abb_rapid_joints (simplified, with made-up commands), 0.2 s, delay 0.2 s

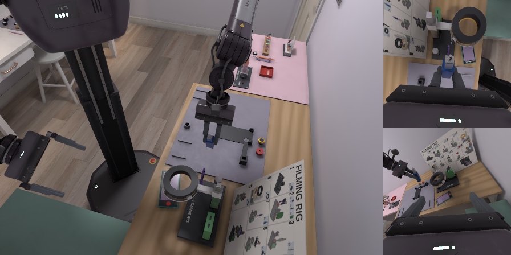R joints 94 88 -146 128 6 6 -102, 381 -164 291, 50 71 -50, 60 -70 -39, 110. L joints 80 70 -109 116 -44 -14 -98, 428 233 222, 24 -24 -94, -72 -69 -1, 23. Torso joints 937. Base. Camera 807 -78 833, -56 35 -75, 50 86 3
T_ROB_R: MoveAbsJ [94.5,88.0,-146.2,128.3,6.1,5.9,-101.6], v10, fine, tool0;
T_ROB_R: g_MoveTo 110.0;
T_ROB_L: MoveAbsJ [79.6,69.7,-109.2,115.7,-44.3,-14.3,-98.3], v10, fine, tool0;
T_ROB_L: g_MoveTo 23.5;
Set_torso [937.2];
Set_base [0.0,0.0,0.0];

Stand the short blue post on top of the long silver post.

T_ROB_R: MoveAbsJ [94.7,88.5,-146.1,128.6,5.6,5.9,-101.7], v10, fine, tool0;
T_ROB_L: MoveAbsJ [79.8,65.5,-107.1,106.8,-25.9,-5.4,-102.8], v400, fine, tool0;
T_ROB_L: g_MoveTo 9.8;
Set_torso [935.6];
Set_base [-0.2,0.1,0.0];
